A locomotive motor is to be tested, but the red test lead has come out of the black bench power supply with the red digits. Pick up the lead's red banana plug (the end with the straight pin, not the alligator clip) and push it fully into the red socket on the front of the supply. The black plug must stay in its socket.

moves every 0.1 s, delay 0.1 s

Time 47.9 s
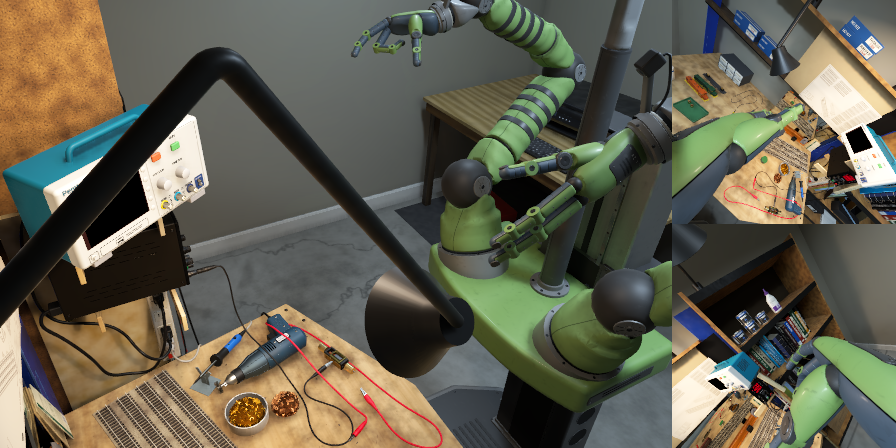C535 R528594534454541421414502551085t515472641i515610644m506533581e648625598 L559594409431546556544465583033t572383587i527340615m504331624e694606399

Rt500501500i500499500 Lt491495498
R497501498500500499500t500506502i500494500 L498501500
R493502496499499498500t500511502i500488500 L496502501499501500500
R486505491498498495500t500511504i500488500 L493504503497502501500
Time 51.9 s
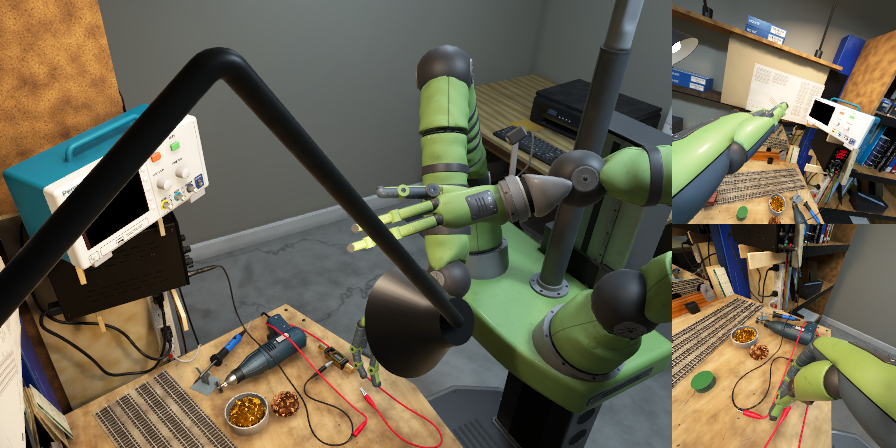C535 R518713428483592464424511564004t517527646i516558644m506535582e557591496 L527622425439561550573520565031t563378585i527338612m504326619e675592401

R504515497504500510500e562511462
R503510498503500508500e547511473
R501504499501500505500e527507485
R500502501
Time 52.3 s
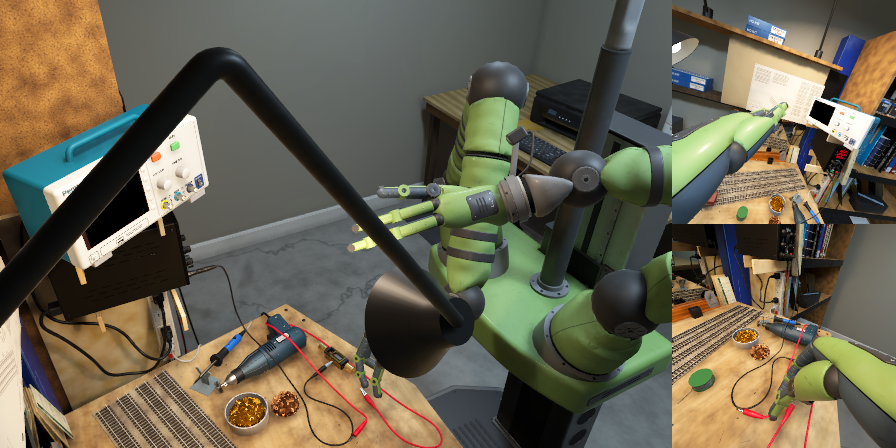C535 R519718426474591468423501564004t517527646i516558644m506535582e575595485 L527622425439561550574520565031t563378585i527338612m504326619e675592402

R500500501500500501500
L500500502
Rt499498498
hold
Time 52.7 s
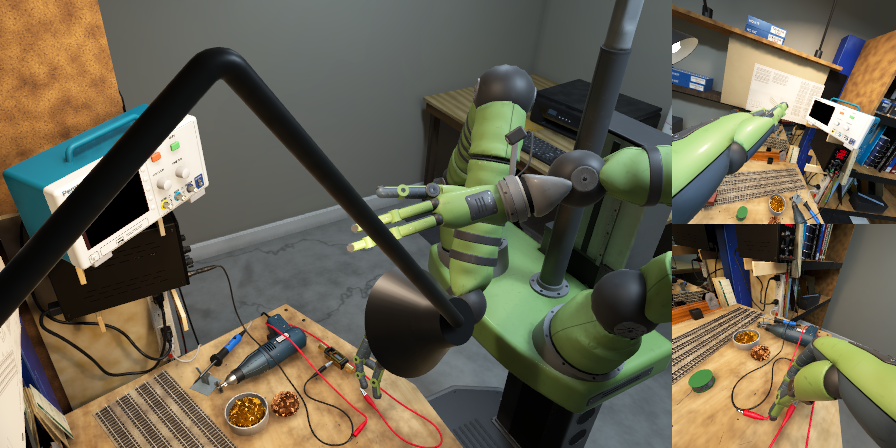C535 R519718426473591468423500564004t517527646i516558644m506535582e576595485 L527622425439561550573520565031t563378585i527338612m504326619e675592402

hold
hold
R501499503 L501498503
Rt498494499
hold
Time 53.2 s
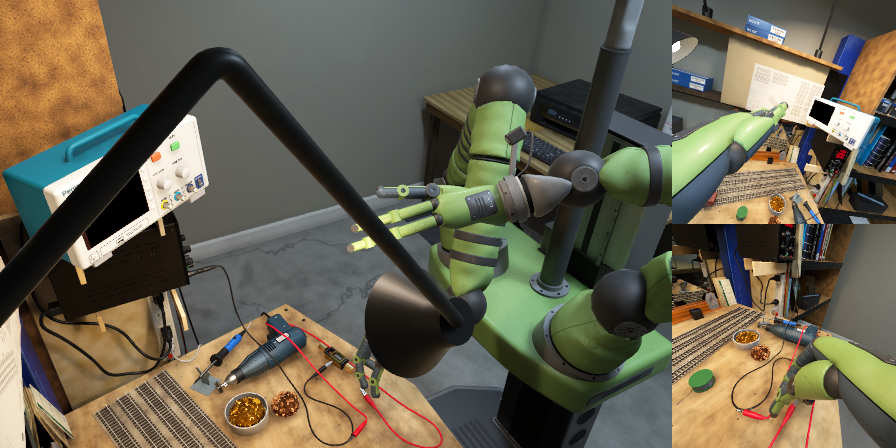C535 R519718427473591468423500564001t517530646i516558644m506535582e576595485 L527622426439561550573520565031t563378585i527338612m504326619e675592402

hold
hold
R499503498
R498507495
R497515489500499500500
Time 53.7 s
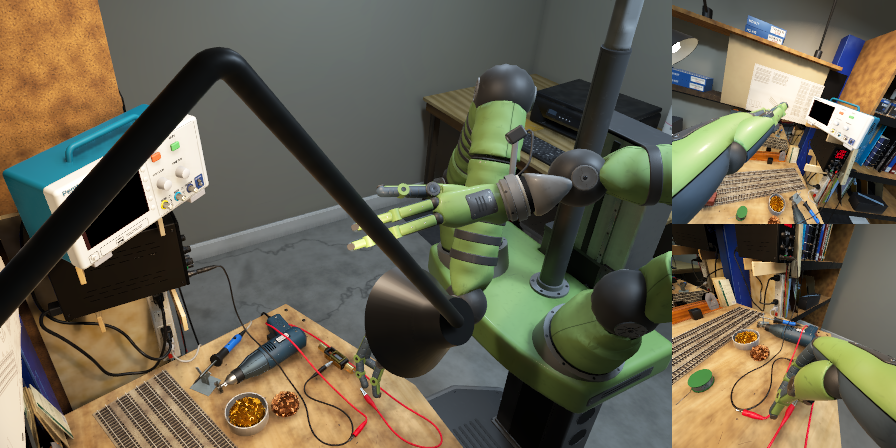C535 R519719426473591468423500564003t517529646i516558644m506534582e576596484 L527622426439561550573520565031t563378585i527338612m504326619e675592402

R496521484e506519477
R494525481e514524471
R494525480500499500500e520526471
R495519485e518522477
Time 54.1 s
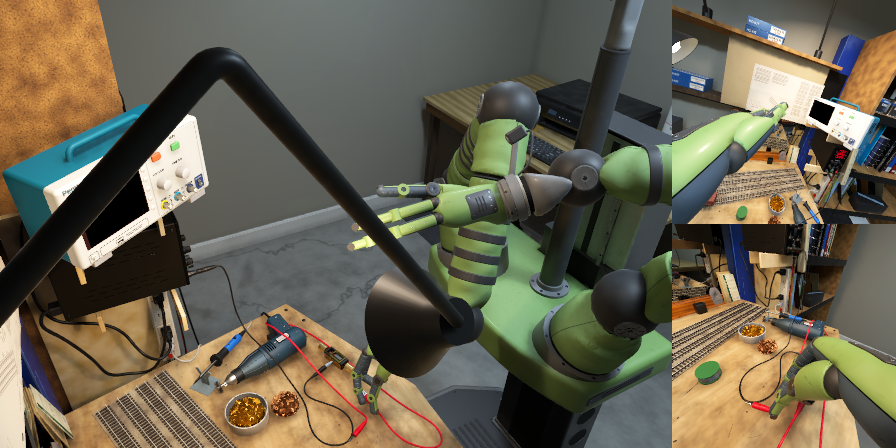C535 R517726420473591468423500563003t517529646i516558644m506534582e579604474 L527622426439561550573520565031t563378585i527338612m504326619e675592402

R497513490499499500500e513516485
R498506496
hold
hold
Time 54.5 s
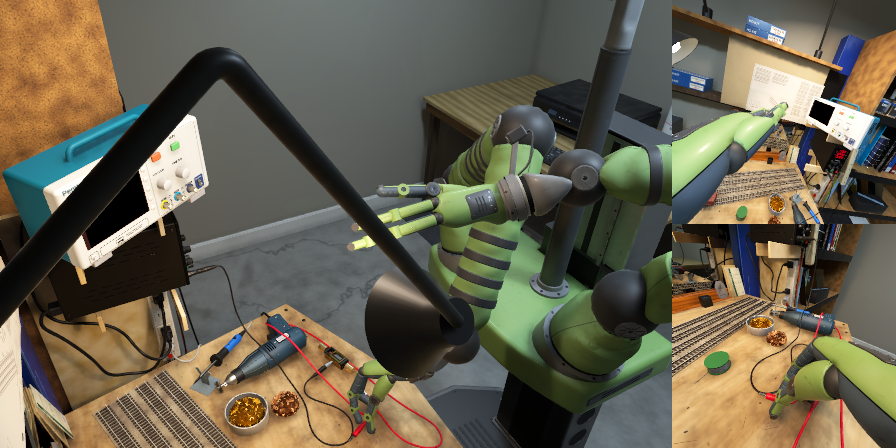C535 R516731416474591467422500563003t517529646i516558644m506534582e582608470 L527622426439561550573520565031t563378585i527338612m504326619e675592402

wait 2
R500501502
R499503503e507504496
R498504504e510506495
R498504504e511506495
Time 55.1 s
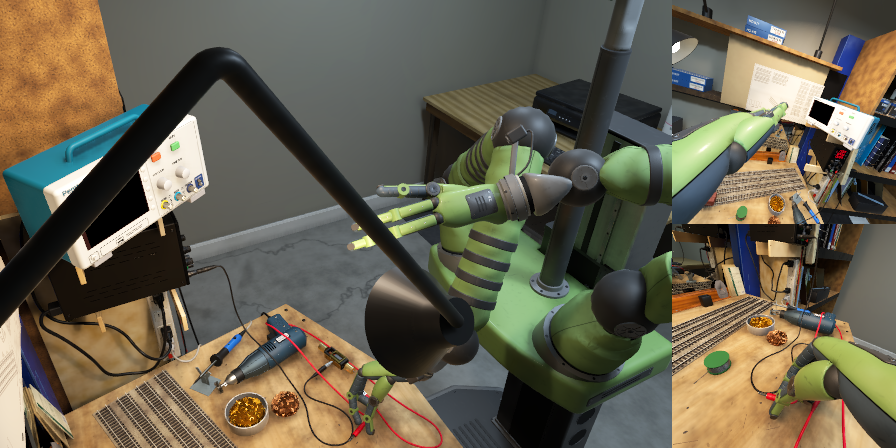C535 R515732417474591467422500563003t517529646i516558644m506534582e584609469 L527622426439561550573520565031t563378585i527338612m504326619e675592402

R498505504e509507495
R498506503e509507494
R498506502e509508494
R498505502e509508494
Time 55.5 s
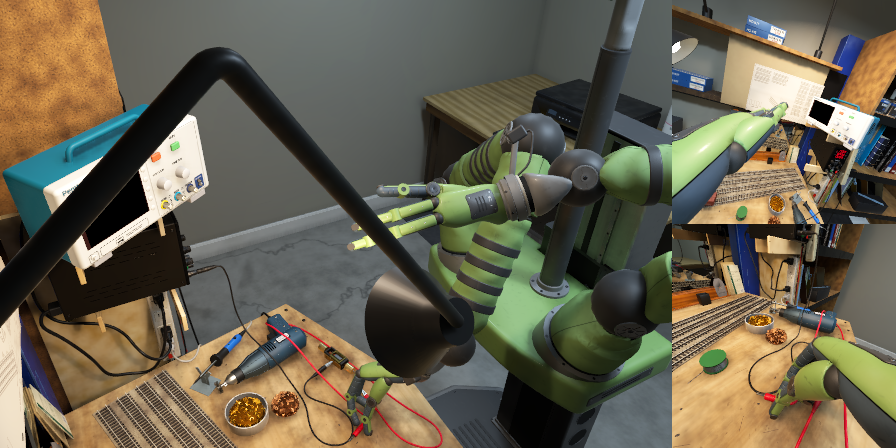C535 R514734417474591467422500563002t517529646i516557644m506534582e588611467 L527622426439561550573520565031t563378585i527338612m504326619e675592402

R500499501t498495499e500500500
R501499501t498495499i499501501
Rt498494499
Rt497494499
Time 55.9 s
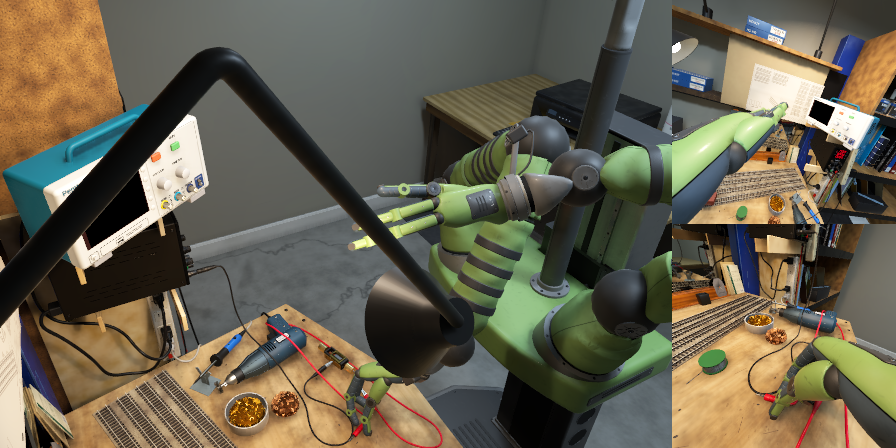C535 R514734417474591467422500563003t517528646i515557644m506534582e588611467 L527622426439561550573520565031t563378585i527338612m504326619e675592402

Rt497494499
Rt497494498
hold
R501502501t498494498
R501503501t498497499i500499500e505505497
R501504501t499504499i500495500e506505496
hold
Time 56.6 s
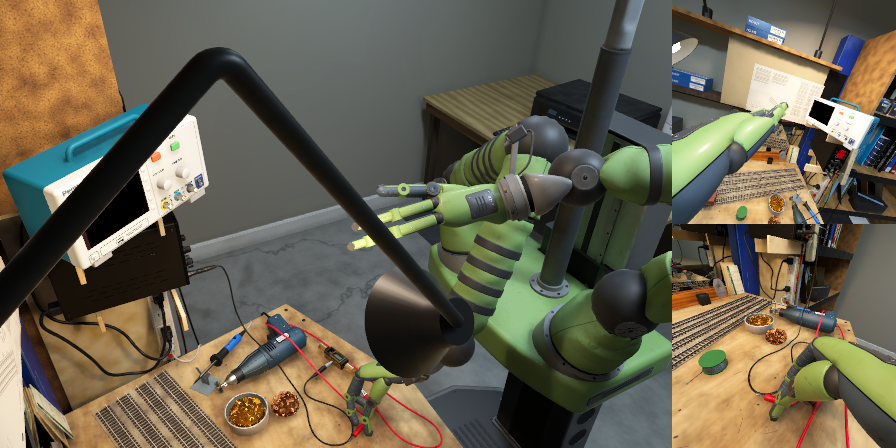C535 R514734417473591467422500563004t516527646i515557644m506534582e589612467 L527622426439561550573520565031t563378585i527338612m504326619e675592402

Rt500505499
Rt499505499i500495500m500499499
Rt499505500i500495500
Rt499501500i500498499
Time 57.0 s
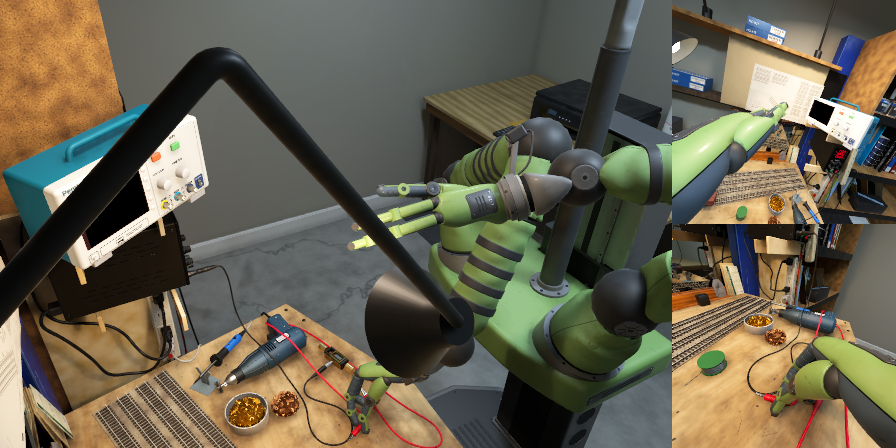C535 R514734418473590467422500563000t516533646i515554644m506534582e589612467 L527622426439561550573520565031t563378585i527338612m504326619e675592402

R502504499t499505500i500495497m501499497
Rt499509499i501491496m501500496
Rt499510500
Rt499505500i500495499m500500496
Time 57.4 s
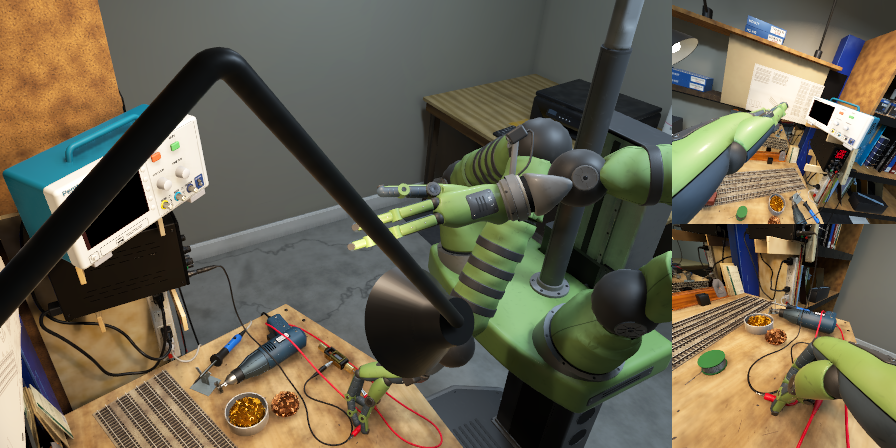C535 R514734417473591467422500563000t517534646i516553643m507534580e589612467 L527622426439561550573520565031t563378585i527338612m504326619e675592402

Rm500500496
hold
hold
R501500500
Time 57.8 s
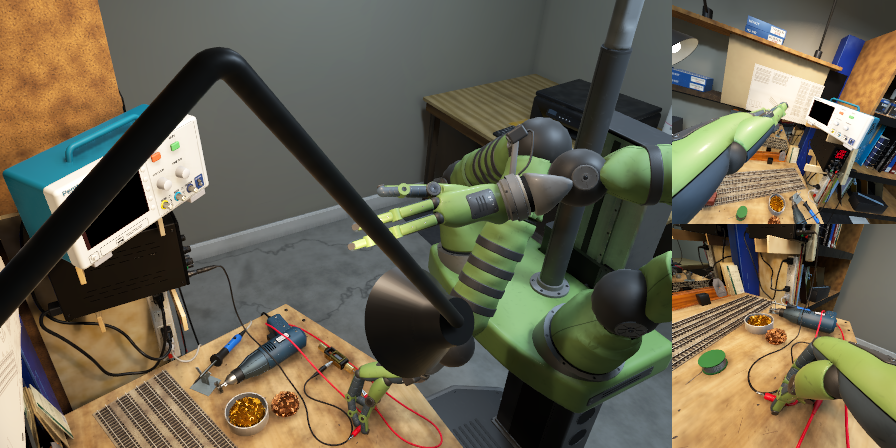C535 R514734417473591467422500563000t516534646i515553643m507535579e589612467 L527622426439561550573520565031t563378585i527338612m504326619e675592402

R501496500e506500501
R501486501m500500496e509495506
R501476501e512490511
R500471501e510487513
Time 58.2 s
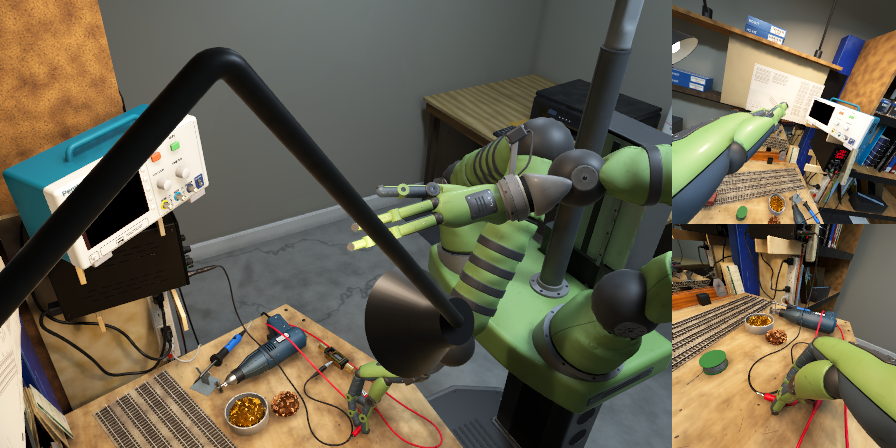C535 R514732417474591467422500563000t516534646i515553644m506535579e592610469 L527622426439561550573520565031t563378585i527338612m504326619e675592402

R501476501t499504500i501496499m500500496
R500485501
R500493501m500500496
Ri500496498
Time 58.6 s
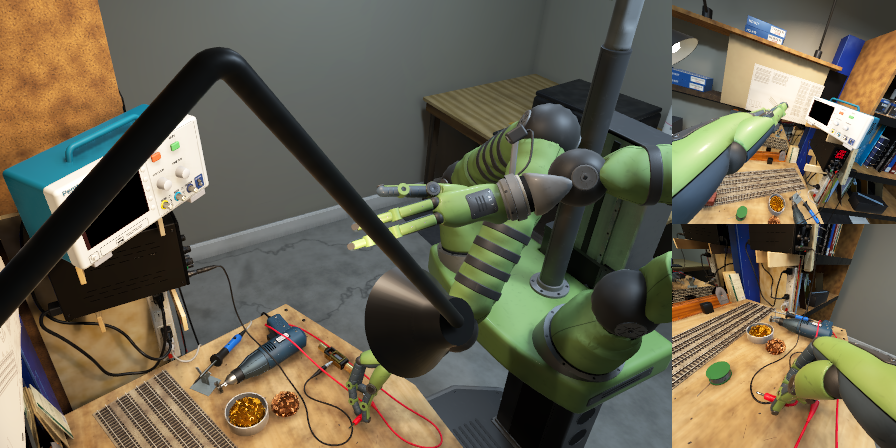C535 R514724417474591467422500562000t516534646i516554644m506535577e593607472 L527622426439561550573520565031t563378585i527338612m504326619e675592402

hold
hold
Rm501500496
hold
